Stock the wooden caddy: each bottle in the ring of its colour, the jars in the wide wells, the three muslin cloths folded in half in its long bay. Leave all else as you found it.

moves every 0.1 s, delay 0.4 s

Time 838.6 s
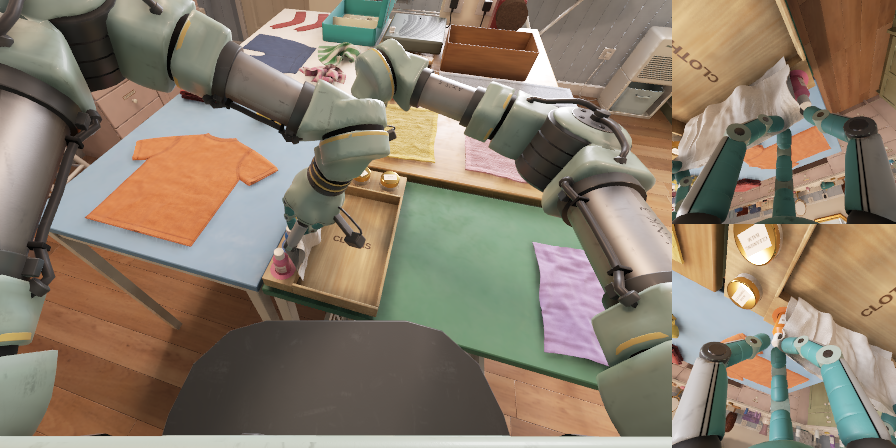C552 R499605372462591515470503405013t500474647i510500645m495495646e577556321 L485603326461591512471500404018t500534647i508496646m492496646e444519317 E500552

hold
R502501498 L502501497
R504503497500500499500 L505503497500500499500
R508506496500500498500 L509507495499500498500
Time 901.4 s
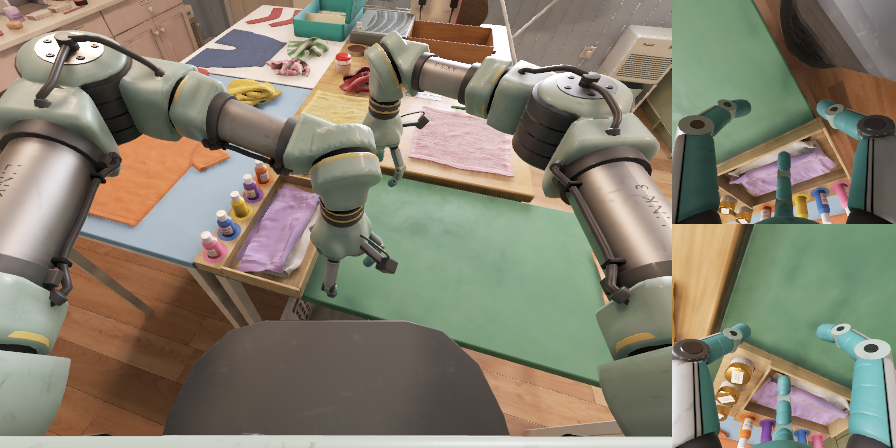C552 R526612376500600500470500404084t500450646i543525646m457525646e571547322 L505612312500600500470500404084t500550647i543475647m457475646e438537321 E500552

B479428502
B478428502
B478428502
B479428502
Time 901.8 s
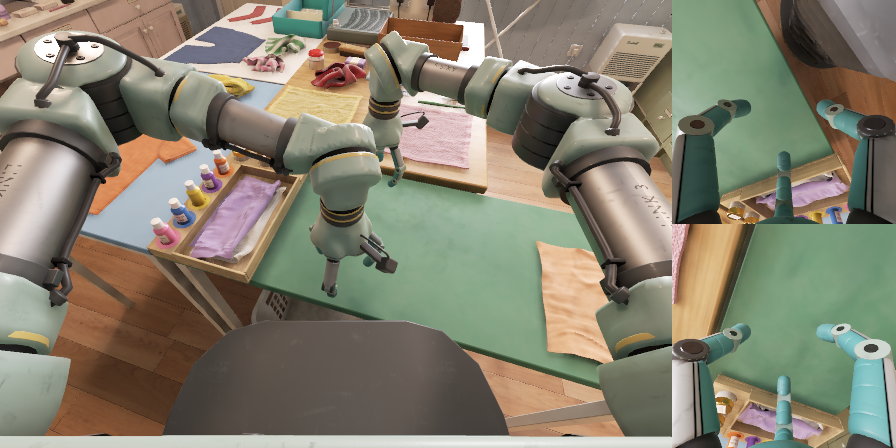C552 R525612376500600500470500404084t500450646i543525646m457525646e571547322 L505612312500600500471500404084t500550647i543475647m457475646e438537321 E500552

B479429502
B479430502
B480432502
B480434502
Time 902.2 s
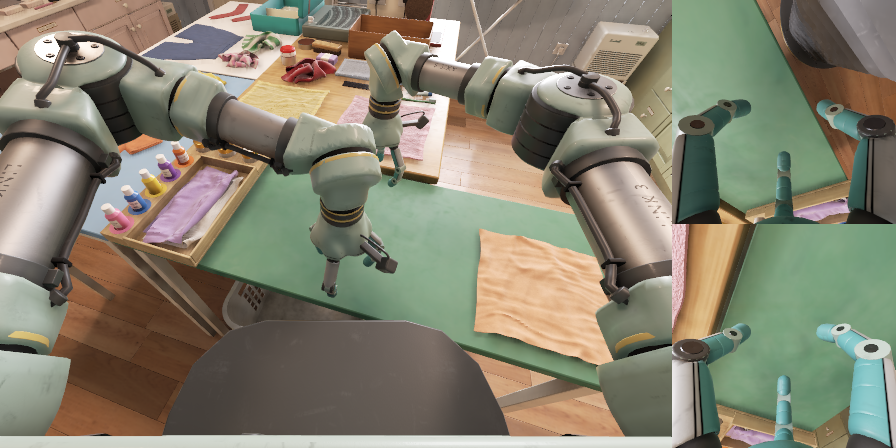C552 R525612376500600500470500404084t500450646i543525646m457525646e571547322 L505612312500600500470500404084t500550647i543475647m457475646e437537321 E500552

B481436501
B482439501
B483442502
B484446502
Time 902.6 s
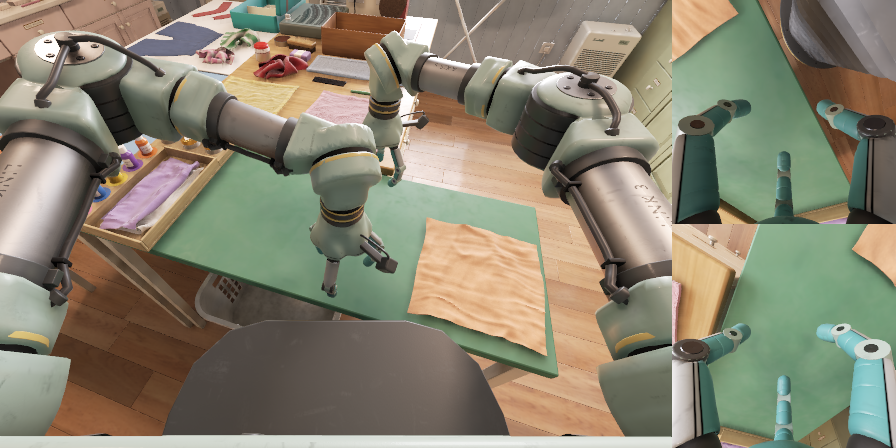C552 R525612376500600500470500404084t500450646i543525646m457525646e570547322 L505612312500600500470500404084t500550647i543475647m457475646e437537321 E500552

B485450501
B486455501
B488459501
B489464501
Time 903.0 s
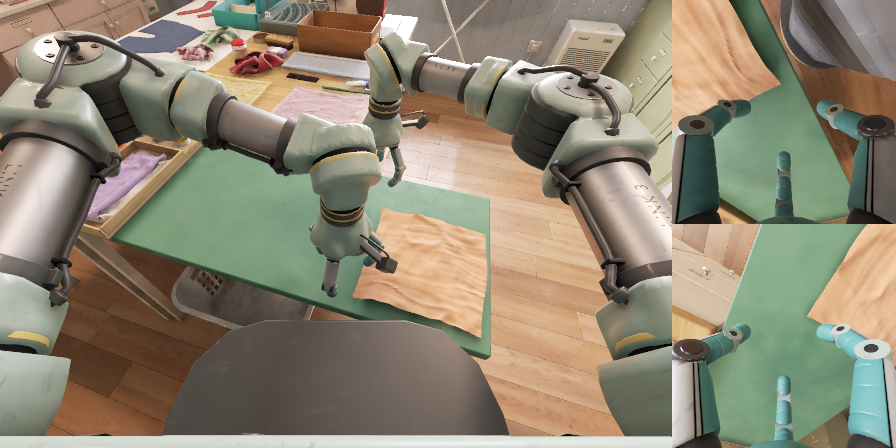C552 R525612376500600500470500404084t500450646i543525646m457525646e570547322 L505612312500600500470500404084t500550647i543475647m457475646e437537321 E500552

B491469501
B492474501
B494479501
B495484501
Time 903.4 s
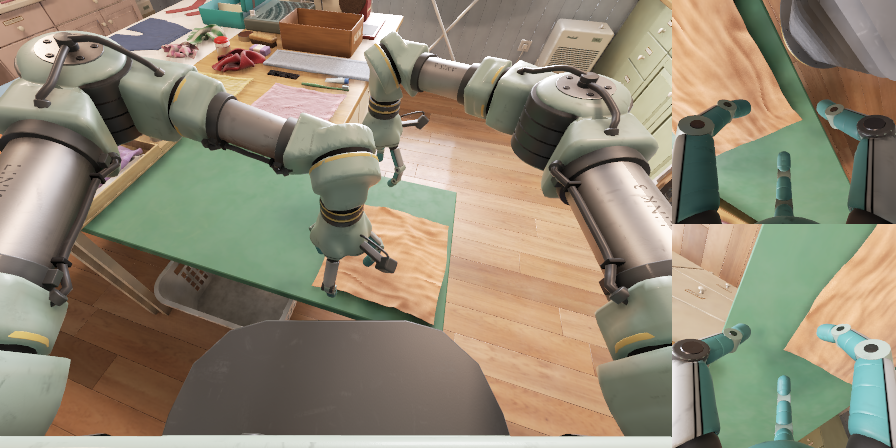C552 R525612376500600500470500404084t500450646i543525646m457525646e570547322 L505612312500600500470500404084t500550647i543475647m457475646e437537321 E500552

B497490500
hold
hold
hold
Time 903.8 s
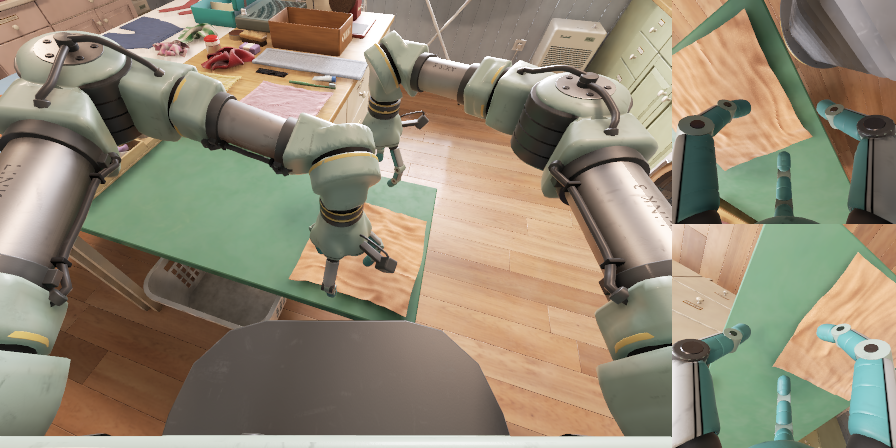C552 R525612376500600500470500404084t500450646i543525646m457525646e570547322 L504612312500600500470500404084t500550647i543475647m457475646e437537321 E500552

R500503497 L499504498
R502509494 L501510495500501500500
R503519491500501500500 L501519493
R502526489500502500500 L500526492500502500500
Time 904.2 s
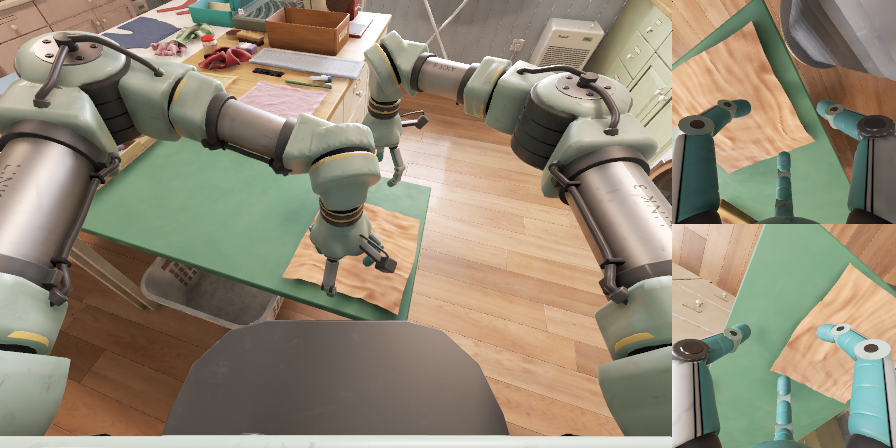C552 R525612376500600500470500404084t500450646i543525646m457525646e570547322 L504612312500600500470500404084t500550647i543475647m457475646e437537321 E500552

R501531487 L499532491
R501533487500502500500 L498534491500502499500
R501532489 L498532492
R501529492 L499528495
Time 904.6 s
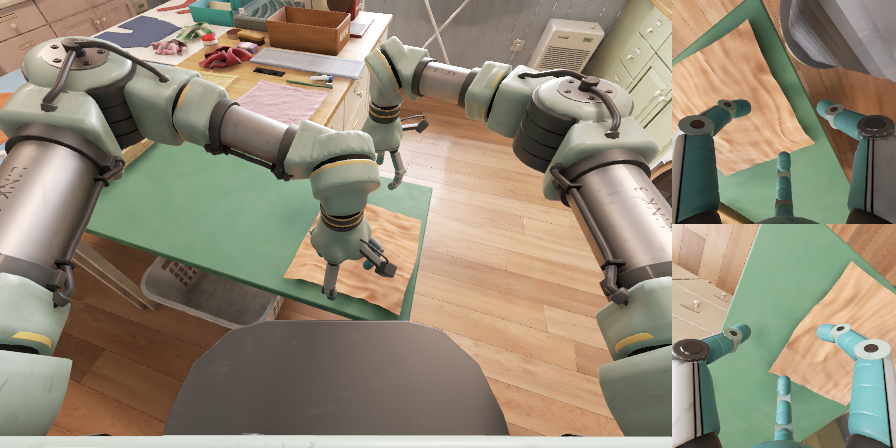C552 R526615375500600500470500405084t500450646i543525646m457525646e572548322 L505615311500600500470500405084t500550647i543475647m457475646e438539321 E500552

R500522495 L500522496
R500516497 L500517498
R500510499 L500511499
R500506499 L499506499
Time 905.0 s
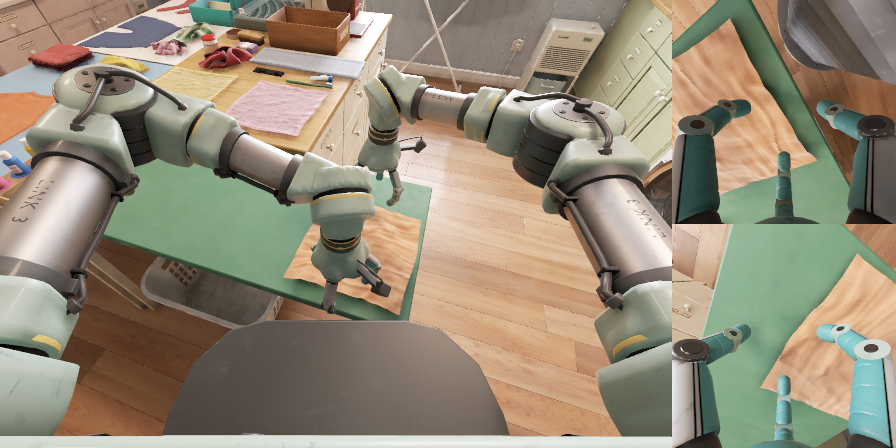C552 R526625372500600500468500405084t500450646i543525646m457525646e574555321 L505625309501600500468500405084t500550647i543475647m457475646e439546322 E500552

R500504499 L499503499
L499502499
hold
hold
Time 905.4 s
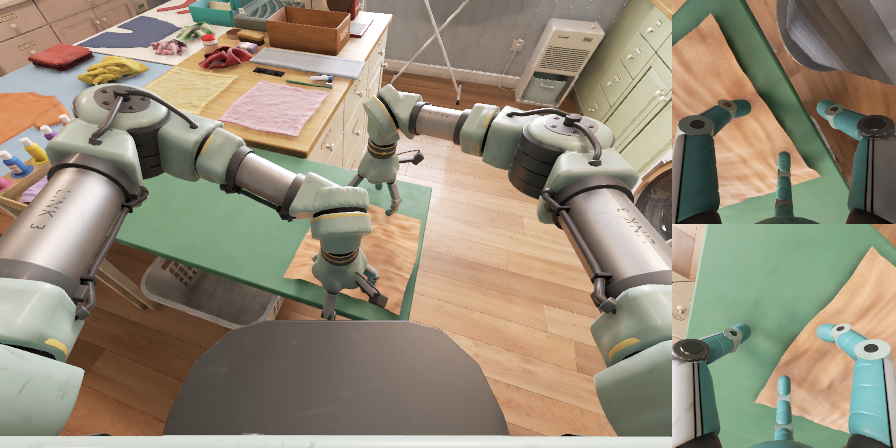C552 R526632371500600500468500405084t500450646i543525646m457525646e574559321 L505632309501600500468500405084t500550647i543475647m457475646e439551322 E500552

R501500498t500509500i493496500m507496500 L501500499t500492500i493504500m507504501
R501500497t500512500i490494500m510494500 L502500500t500488500i490506500m510506501
R502500496t500512500i490494500m510494500 L504500500t500488500i490506500
R503500496t500512500i490494500m510494500 L505501499t500488500i489506500m500499500
R504500496t500512500i490494500m510494500 L505501499t500488500i489506500
